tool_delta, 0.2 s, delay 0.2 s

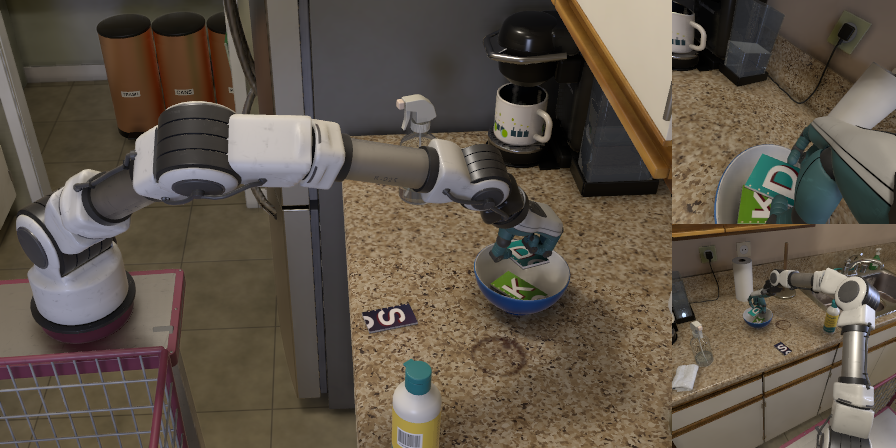R 270 860 1025, -5 99 12, 94 0 34, 25, tips 17 19 107, 16 75 108, 6 44 63, -10 43 57. Camera 951, -2 61 79, 100 3 0

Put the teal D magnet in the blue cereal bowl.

R495500502500499502485t500507499i501493498m500500500r500500500
